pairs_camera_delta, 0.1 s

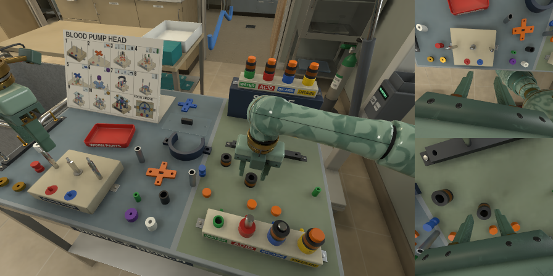R 126 99 560, 0 70 71, 97 18 -18, 48. L -336 4 397, 0 71 70, 91 30 -30, 47. Base. Head 5 45. Camera 1366, 0 -71 -71

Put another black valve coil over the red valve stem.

R: position x=+0 y=+11 z=+12 | L: position x=+0 y=+0 z=+0 | base forward=+0 left=+0 turn_left=+0.0
